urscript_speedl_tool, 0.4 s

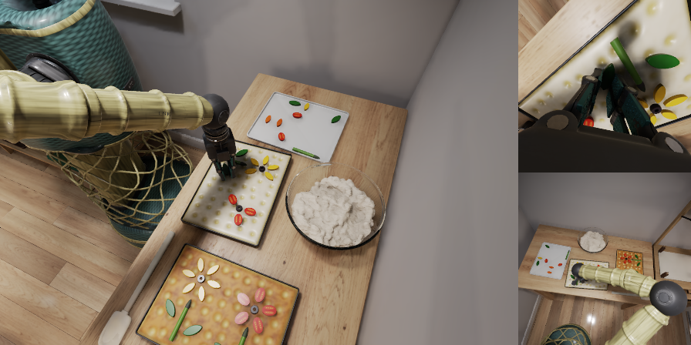R -130 757 522, 3 100 -9, 96 0 30, 19. Camera 802, -3 83 56, 100 4 0

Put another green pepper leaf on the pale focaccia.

speedl(in_tool([0.001, 0.000, 0.000, 0.00, 0.01, 0.00]), a=5)
rq_move(203)
